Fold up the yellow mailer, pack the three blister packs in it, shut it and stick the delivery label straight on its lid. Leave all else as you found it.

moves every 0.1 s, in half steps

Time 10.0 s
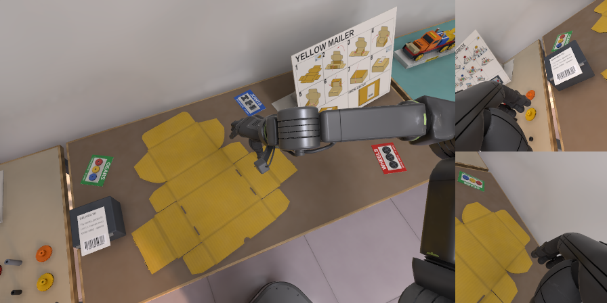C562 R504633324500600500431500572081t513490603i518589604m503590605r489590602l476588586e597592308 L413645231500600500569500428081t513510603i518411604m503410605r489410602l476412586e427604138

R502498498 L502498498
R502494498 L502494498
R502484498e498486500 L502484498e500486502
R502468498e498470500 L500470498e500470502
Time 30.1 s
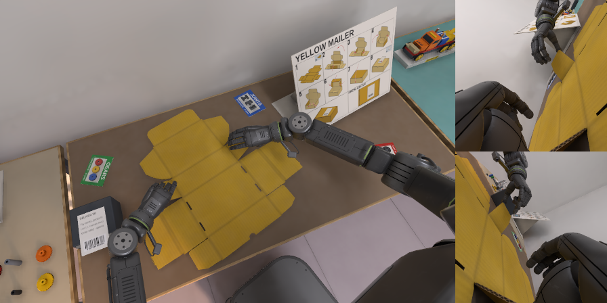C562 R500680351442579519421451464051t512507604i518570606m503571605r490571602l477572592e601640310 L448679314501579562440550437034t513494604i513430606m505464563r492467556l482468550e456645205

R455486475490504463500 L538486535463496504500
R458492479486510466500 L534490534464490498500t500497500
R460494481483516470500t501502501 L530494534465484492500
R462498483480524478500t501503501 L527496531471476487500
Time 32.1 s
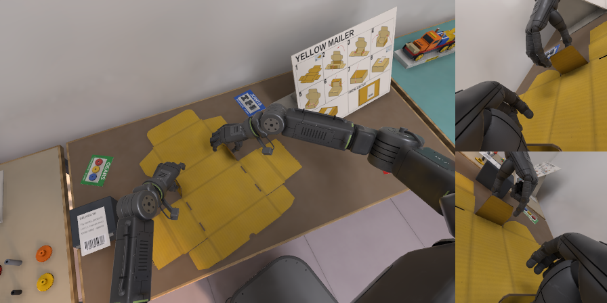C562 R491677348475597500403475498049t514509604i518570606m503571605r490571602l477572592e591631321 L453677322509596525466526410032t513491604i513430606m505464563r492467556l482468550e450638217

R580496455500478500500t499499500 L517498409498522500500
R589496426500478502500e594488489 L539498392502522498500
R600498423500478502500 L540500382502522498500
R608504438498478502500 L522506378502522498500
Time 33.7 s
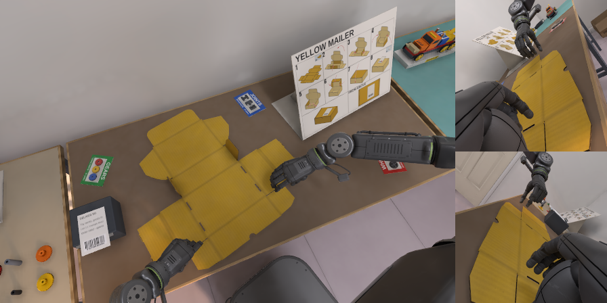C562 R535684318473596489411471465050t513508604i518570606m503571605r490571602l477572592e631622310 L467684270519596523438530427033t513492604i513430606m505464563r492467556l482468550e448631173

R500530496 L508530501
R495526493 L512526503
R491518491 L511518505
R491508491 L511508505
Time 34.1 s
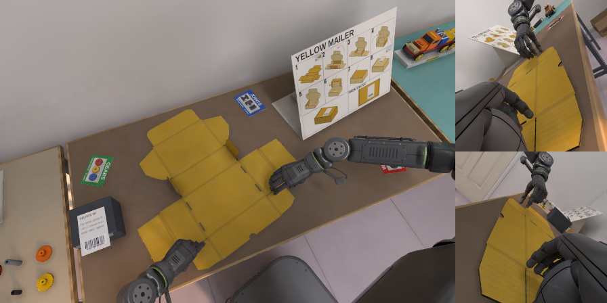C562 R534689318473596489411470465050t513508604i518570606m503571605r490571602l477572592e630626309 L469689271519596523438530427033t513492604i513430606m505464563r492467556l482468550e450634175

R489502491 L513502508
R487498488 L515498510
R484498486 L517498510
R484498486 L517498510
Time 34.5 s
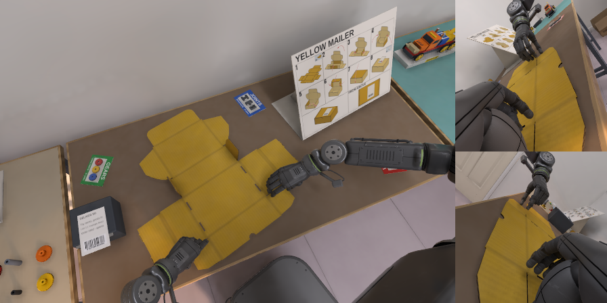C562 R532689316473596489411471465050t513508604i518570606m503571605r490571602l477572592e628627309 L471689272519596523438530427035t512494604i513430606m505464563r492467556l482468550e450635176

R489496491 L513496506t501498501
R495492493500498502500 L508492503502502498500t502495501
R498486496500498504500t502506501 L504486500504502496500t503492501
R500480496497496508500t502508501 L504480498507504495500t503490501
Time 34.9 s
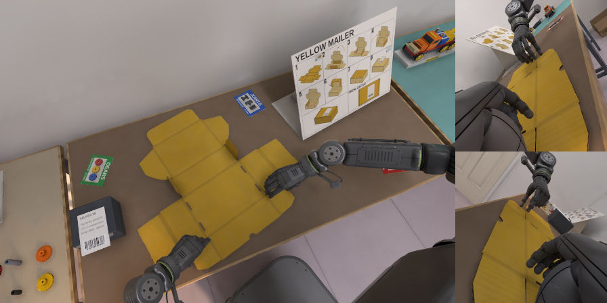C562 R531688315472595489411470464056t511502604i518570606m503571605r490571602l477572592e628627309 L472688273519595523437530428040t511499604i513430606m505464563r492467556l482468550e450635176

R500474496495496509500t502510501 L504474498509504493500t503489500
R501470494495494511500t503512501 L506470499509504493500t503488500
R499468494495494511500t503513500e506490503 L508468501509504491500t503487500
R495468491495494511500t504514500 L510468501509506491500t503486500
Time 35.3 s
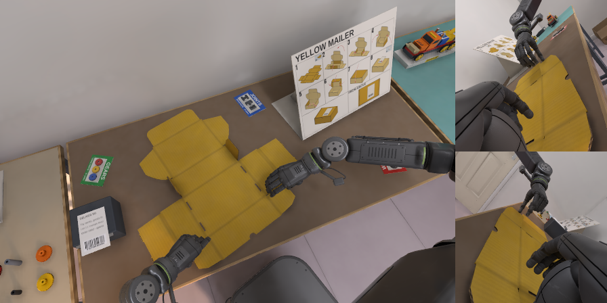C562 R531683315467593486414464462056t511502605i518570606m503571605r490571602l477572592e629626309 L473683273523593527437536431039t512498604i513430606m505464563r492467556l482468550e450634175

R493468491495494511500t504515500 L512468503509506491500t504485500
R491472489495496511500t504516499 L512472503509506491500t504484499
R493482491t504516499 L512480503t504483499
R497490494t504516499 L506490501t504483499
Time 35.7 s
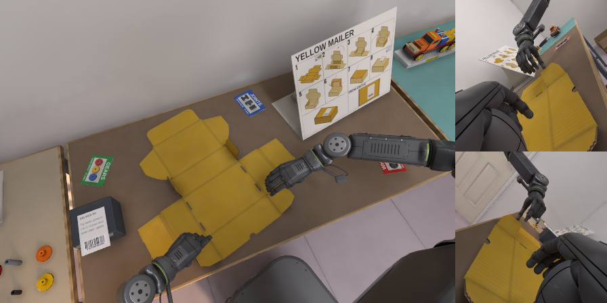C562 R530678313463591483418459461054t511505604i518570606m503571605r490571602l477572592e630624309 L474678274528591530436541435036t512495604i513430606m505464563r492467556l482468550e450634175

R508486503t504516499 L495486493t504484499
R519482512498498504500t504515499 L482484486502500496500t504485499
R530502518495498507500 L472504479507502493500
R536532520495496511500t499495501 L469532474509504491500t499505501
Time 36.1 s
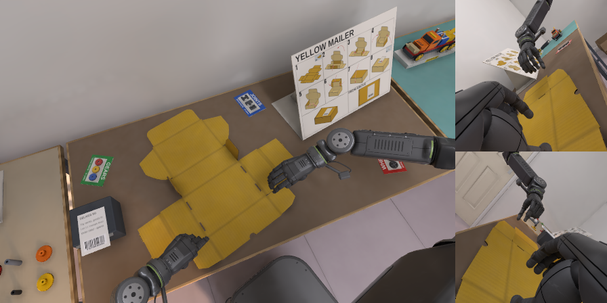C562 R532676315461590481419457461038t515520603i518570606m503571605r490571602l477572592e632623309 L472676272530590531437543436021t515480603i513430606m505464563r492467556l482468550e449632173

R532558518492496513500t498490501 L473556477511504489500t498511501
R524564515494494513500t498489501 L480562482511506489500t497511501
R513546508495496509500 L489546489t498507500
Rt499497500 L495524493504502496500
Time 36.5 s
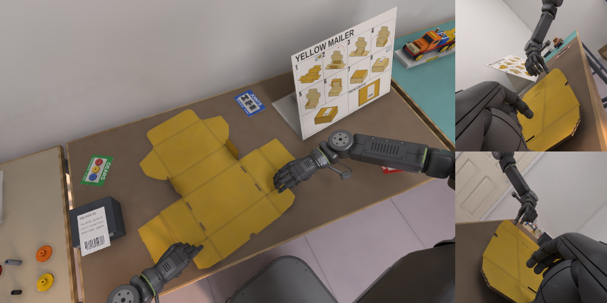C562 R537686318455586476424449460049t513509605i518570606m503571605r490571602l477572592e629630304 L468686269537586536438551441031t513490604i513430606m505464563r492467556l482468550e454638174

R502506498
hold
hold
R495500495 L507500505
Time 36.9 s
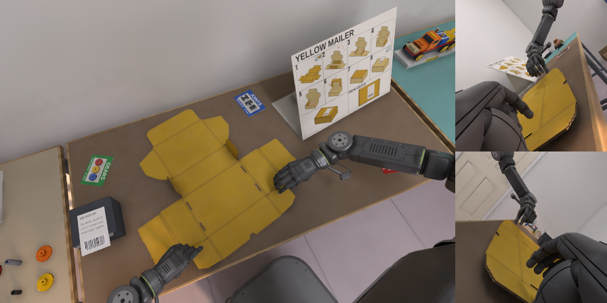C562 R537687318455586476424449460049t513509604i518570606m503571605r490571602l477572592e629631304 L468687268537585536438552441032t513492604i513430606m505464563r492467556l482468550e455638174

R489500493 L515500510
R485500488 L521502512
R485500488 L521500510
R489492489 L515492508
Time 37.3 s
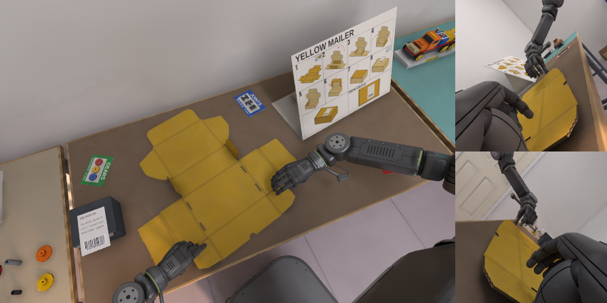C562 R534687317455586476424449460049t513509604i518570606m503571605r490571602l477572592e628631304 L470687270537585536438552441032t513492604i513430606m505464563r492467556l482468550e456639175

R491482491 L513482506
R485466486502500498500 L517466510498498504500
R474456481505500493500 L528456517493498507500
R459458471508506483500e498470532 L539458529486492513500e469478510
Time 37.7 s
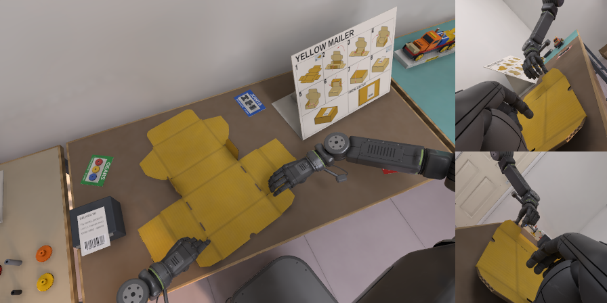C562 R532683315456587477423451460050t513508604i518570606m503571605r490571602l477572592e629630305 L474683273535587535437550440033t513493604i513430606m505464563r492467556l482468550e454638175

R450470466511516475500e489468541 L546468538480484518500
R447480468511528475500e488472537 L546480540480474518500
R453486474510536479500 L540486537484464514500
R456490477506540487500 L536492532489460509500
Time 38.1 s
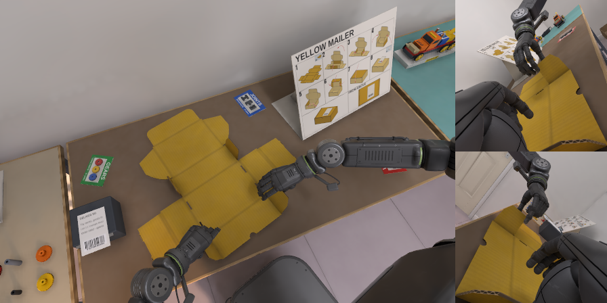C562 R523679310468594488411466468051t512507604i518570606m503571605r490571602l477572592e627625312 L481679279522594528442535427034t512493604i513430606m505464563r492467556l482468550e450635178

R460494477503542490500t500502500 L533494530491458505500t500498501
R460500479501542494500 L531500530494456503500t500497501
R462506481500544496500t501503500 L529508530496454502500
R460518483502546500500 L529520532500454502500t501497500
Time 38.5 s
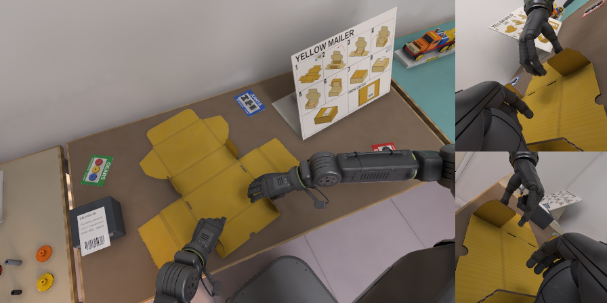C562 R516679306471596497405471491051t512507604i518570606m503571605r490571602l477572592e624632308 L486679285512595528462530412034t512493605i513430606m505464563r492467556l482468550e458643180

R462532481502546504500 L531532530504456500500
R470546482501538506500 L527546525508464499500
R478554485501526508500 L522552517508476499500t501497500
R489544491 L513542508506488499500
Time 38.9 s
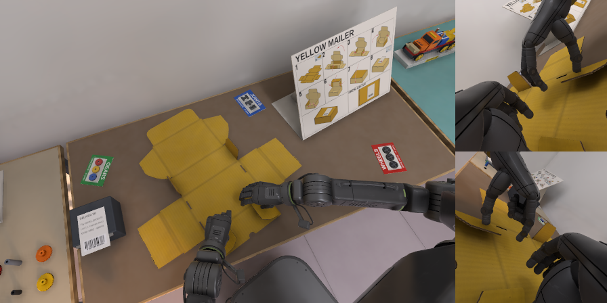C562 R510685304468595504406467513050t512508604i518570606m503571605r490571602l477572592e619645292 L490685290506594533483534407032t512491605i513430606m505464563r492467556l482468550e475652180

R496520496 L506518501
R506482501500494498500 L499482494498506502500t501499500
R513454508499486494500 L489454491494514501500
R530438520499480492500t502500501 L472438479492520501500t502501499
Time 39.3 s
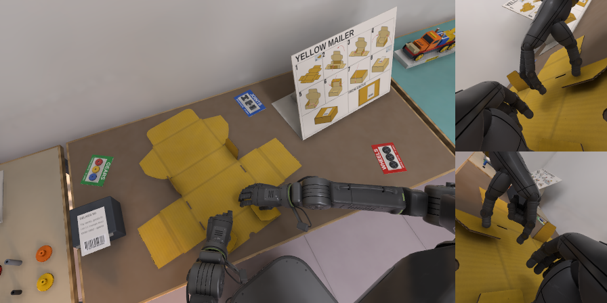C562 R510684304468595504406467511049t513509604i518570606m503571605r490571602l477572592e620644293 L491684290506594533481533408031t513490605i513430606m505464563r492467556l482468550e474652180

R547444528499476490500 L458444465492524501500t501501499
R560466535501474490500t500499500 L447466454492526503500t501502500
R558484541501472490500t499496500i500503500m500503500r500503500l500503500 L443484451491526505500t500497500i500502500l501500500
R515492544502470486500t499491500i500508500m500508500r500508500l500505499 L463490457495526511500t499495501i500508500
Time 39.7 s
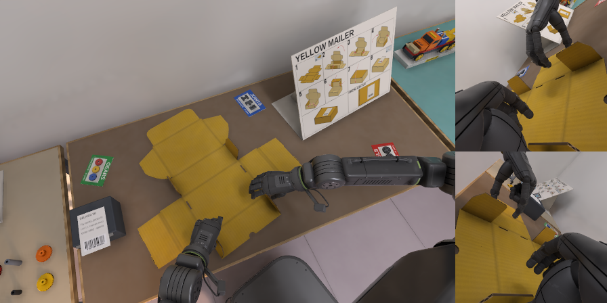C562 R519677309473596500404473497050t513508605i518571606m503571605r490572602l477573592e626630307 L482677283509596527467528410032t514491604i513430606m505464563r492467556l482467550e457641177

R463490542502468480500t499486500i500514500m500513500r500512500l500509497 L488488466498526520500t499495500i500507500
R420496529505466476500t500485499i500514499m500514500r500513500l500511495 L507484473501526526500t499495500
R406506515507464475500r500510500 L513484475501526528500t500496500i500504500
R405520501507462475500 L515482476501526528500t500496500
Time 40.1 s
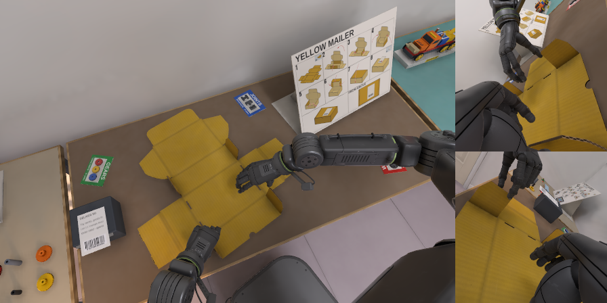C562 R509677315486599498404486476081t513493604i518586605m503586606r490586602l477584588e610630317 L481675277499597525449521416022t513485604i513437606m505464563r492467556l482467550e451635176

R406532491507464477500 L517482476501526528500t500497499i500506499m500500499r500500499
R405542485506470481500 L515482476503526529500t501486497i501515496m500500498r500500498l500499499
R407544483504480486500 L515484476503526527500t500499500i499500500m501500500r500499500l500500501
R435532488 L510488483502518518500m500500501
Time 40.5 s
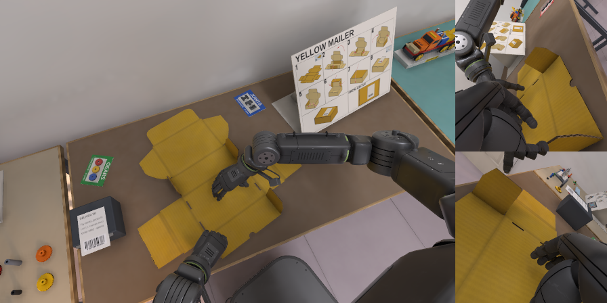C562 R493684314500600499409499458081t513491604i518587605m503587605r490588602l477585587e586633319 L483672273486595528434512426008t513476603i513447604m505464561r492466555l482467549e449633175

R468514494502496498500 Li499492502m500500501r500500501l500500501
hold
hold
R502498498
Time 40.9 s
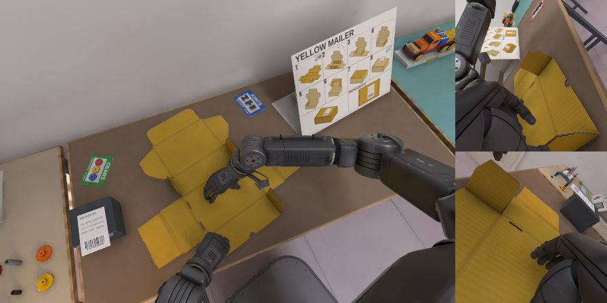C562 R488686313501600500410501456081t513491604i518587605m503587605r490588602l477585587e581634319 L483671272484594528431509429017t513481604i512440606m505464562r492466556l482467550e448632175

hold
hold
R502510500 L502518502t500494500i500506500
R502518502 L502536504
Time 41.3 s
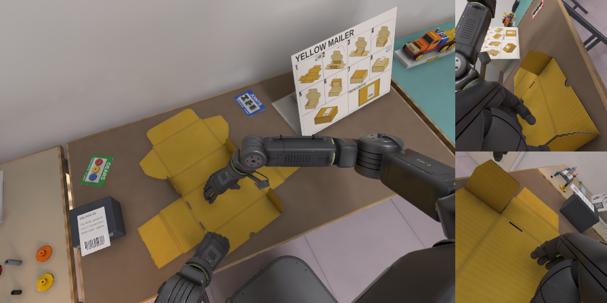C562 R488687313500600500410500456081t513491604i518587605m503587605r490588602l477585587e581634318 L483672272484595528431510429016t513481604i512440606m505464562r492466556l482467550e448632175

R502526504 L502550504i500506500
R502526504 L502552502t500495499i501506499
R502528502 L502536500t501487497i502513496m500500498r500500498l500500498
R502526500 Lt500499499i500503499m500499500r500500499l501500500
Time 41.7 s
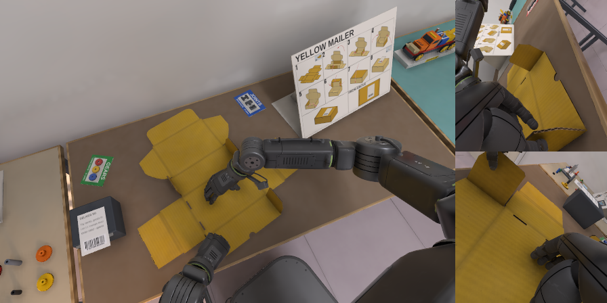C562 R488691314500600500410500456081t513491604i518587605m503587605r490588602l477585587e580635317 L483680273484595528431510429004t513473604i513450605m505464562r492466555l482467550e450635175

R502518500 L502504498t500502501i499497501r500500501
Lm500500501r500500501l500500501e506506501
hold
Lt500499500i500502500
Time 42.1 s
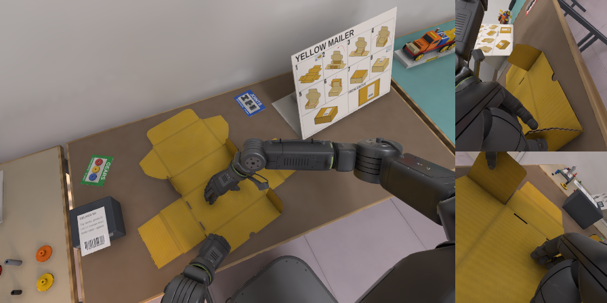C562 R488692314498600500410498456081t513491604i518587605m504587604r490588602l477585587e580636317 L484681273484595528431510429007t513474605i513447605m505463562r492466556l482467550e451635175

Rm499501502 Lt500494500i501505500
Li501505500
Rt500501500 L500498500i501505500
Lt500495500i501505500
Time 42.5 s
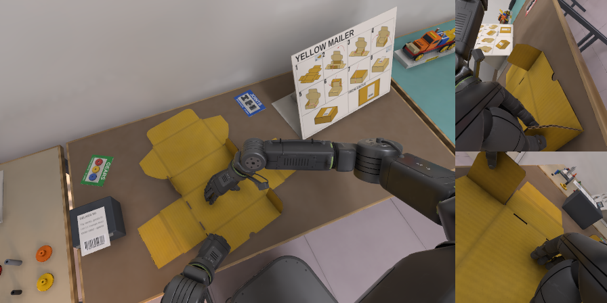C562 R488692314498600500410498456081t513491604i518587605m504587605r490588602l477585587e581636317 L484681273484595528431510429000t513470605i514452606m505463562r492466556l482467550e451635175

Lt500495500i501505500
L498498502498500500500t500495500i500505500
L490490513493502495500t500494497i500507497
Rm499502502 L481480528487502488500t502482492i503518491m500500498r500500498l501500498
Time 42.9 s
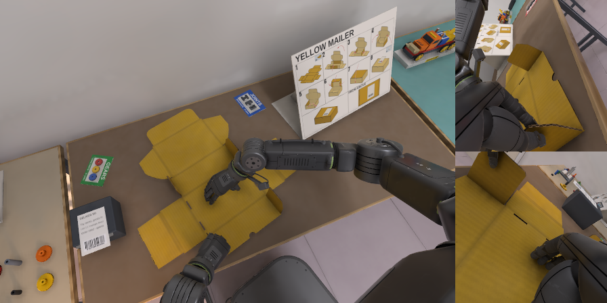C562 R488692314498600500410498456081t513491603i518587605m504587605r490588602l477585587e581636317 L483680273485595527431509429000t513467605i514455606m505463562r492466556l482467550e451635176

L471476539484502482500t504472484i506527483m500500497
Rt500501500m499502502 L467478542482502480500t504469482i506528482r500500497
L464484546482502480500i506527483m500500497l501500498
L464492548482502482500m500500497r500500498
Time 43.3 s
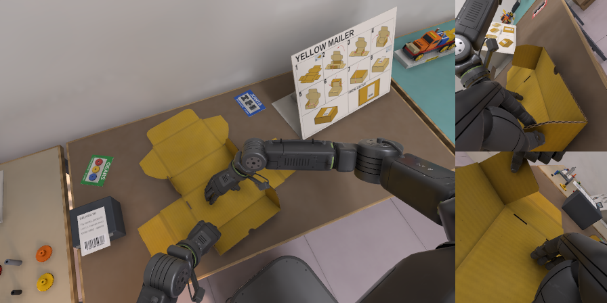C562 R488692314498600500410498456081t513491603i518587605m503587605r490588602l477585587e581636317 L479677280496598517431509429000t513466604i514457605m505463559r492466553l483467548e446634186

Rt500501500 L464500550482502482500t504470484r500500498l500500498
Rt500502500 L464508548482502482500t503471484m500500497r500500498l500500498
Rt500503500 L464518546482502482500
Rt500504500 L467526544482502482500m500500498r500500498l500500498
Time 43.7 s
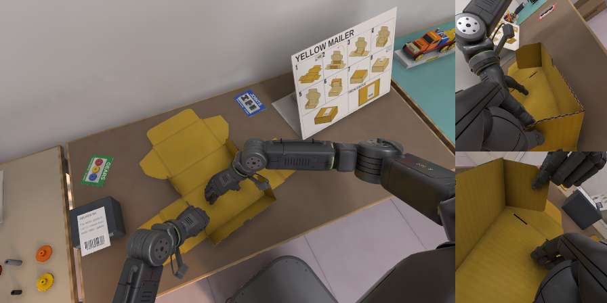C562 R488692314497600500410497456081t513493603i518587605m503587605r490588602l477585587e581636317 L473677287507600505430509429000t513466604i514457605m505463556r492467551l482467546e445635197

Rt500503501 L469534541482502482500m500500498r500500498
Rt500503501 L474536535484502482500
L483528522489502489500
L491518511m500499499r500499499l500499499
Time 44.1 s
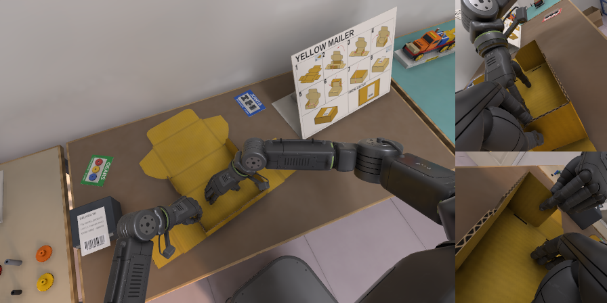C562 R488692314498600500410498456081t513494604i518587605m504587606r490588602l477585587e581636317 L469682293518598495430509429000t512466604i514457605m505463554r492467549l482467544e446636207

L498508502498500500500
Rm498502501 L498506500t506471484m500499499
Rt500502500
Lr499499499l500499499
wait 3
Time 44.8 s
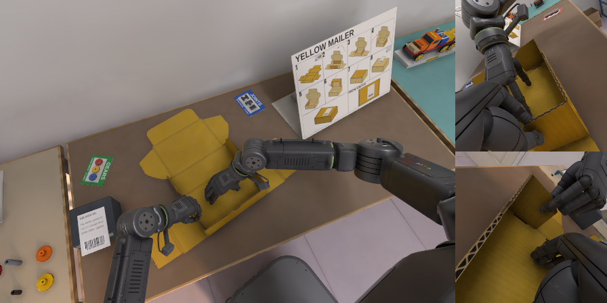C562 R488692314498600500410498456081t513494603i518587605m504588605r490588602l477585587e581636317 L469682294518598494430509429000t512466604i514457605m505462553r491465547l482465543e446636208

Rm498502500
Rt500502501 Lt506470483r500499499
hold
Rm498503501
hold
Rt500502500
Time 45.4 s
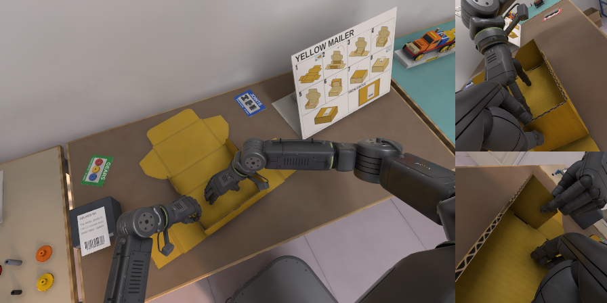C562 R488692314498600500410498456081t513494604i518587605m503588605r490588602l477585587e580636317 L469682294518598494430509429000t512466604i514457605m505462553r491464547l482465543e446636208

Rt500501500
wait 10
Lt504478490i504520490
Lt501493498i501506498
Lt500501500i500499500
Lt500502500
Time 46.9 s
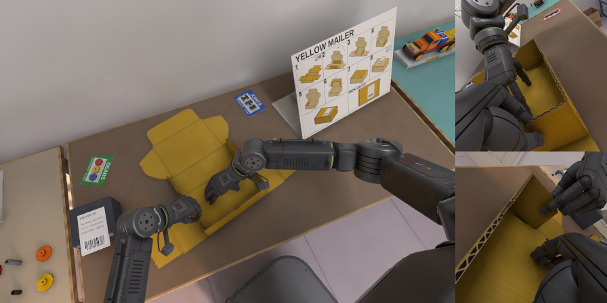C562 R488692314498600500410498456080t513494604i518587605m503588605r490588602l477585587e581636317 L469682294518598495430509429000t512467604i514455605m505462553r491464547l482465543e446636208

Lt500502500i500499500
Lt500502500i500498500
Lt500505500i499494500m500500502r500500501l500500501
Rm498504501 Lt501505500i499493500m500502503r500501503l500501503
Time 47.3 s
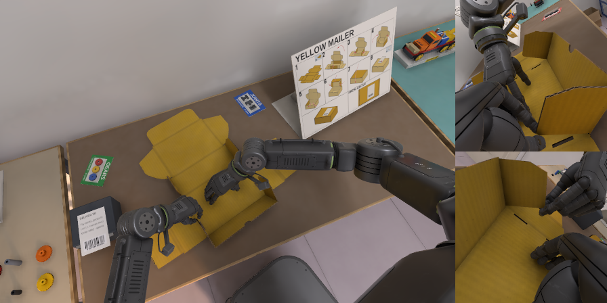C562 R488692314498600500410498456080t513494604i518587605m503588605r490588602l477585587e581636317 L469683294518598495430509429002t512471604i514452605m505462554r491464547l481465543e447636208

Lm500501506r500502506
Lm500500503r500500504l501502505
L495500505502500500500t500503500i499497500m500500502r500500502l500500503
L479496528507500507500t500507500i500493500m500500502r500500502
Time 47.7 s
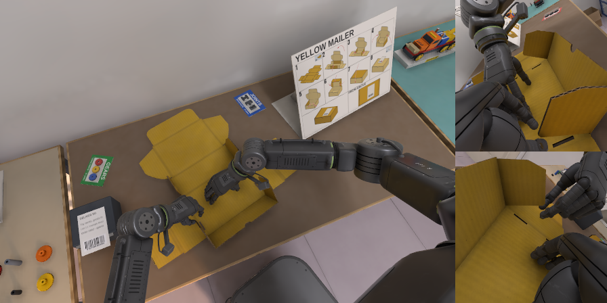C562 R488692314498600500410498456080t513494604i518587605m503588605r490588602l477585587e581636317 L468683294518598495430509429007t513475604i513447605m505463558r491465552l482467548e447636208

L460492552513498514500l500500501
Rt501501500 L448490568516498518500i500495500
L443490574518496518500m500500502r500500502l501500501
L443490576520496518500
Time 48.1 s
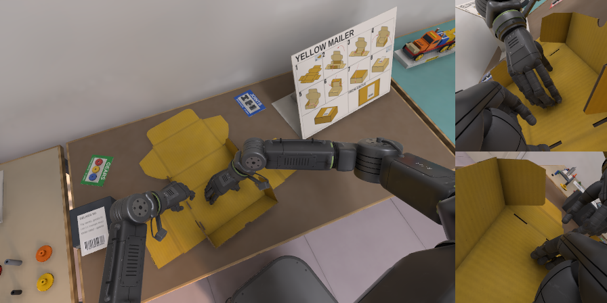C562 R488692314498600500410498456080t513494604i518587605m504588605r490588602l477585587e581636317 L459681306508600505431509429016t513481604i513441605m505463560r491466554l482467549e447635216

L443492576520496520500m500500502l500500501
L443494576520498520500m500500502
L448496570518498520500
L464498548513498514500
